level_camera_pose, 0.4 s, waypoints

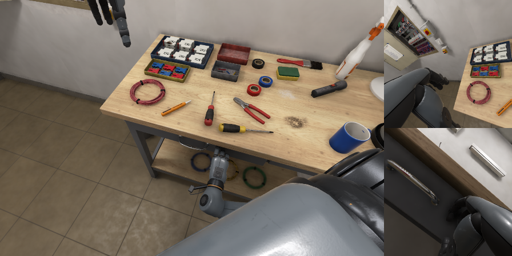R 121 756 392, 26 58 77, 17 -82 55, 19, tips 18 22 107, 26 71 110, 6 44 74, -13 40 66. L -170 226 449, 0 100 0, 45 0 -89, 96, tips 17 13 122, 29 -106 123, 6 -107 125, -18 -107 121. Camera 1518, 0 81 58, 100 0 0
R530689348526558577517418555019t500500500i500500500m500500500r500500500 L457557362500600500545500411096t500500500i500500500m500500500r500500500

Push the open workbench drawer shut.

R531689350525558577517419556020r500500499 L458557362
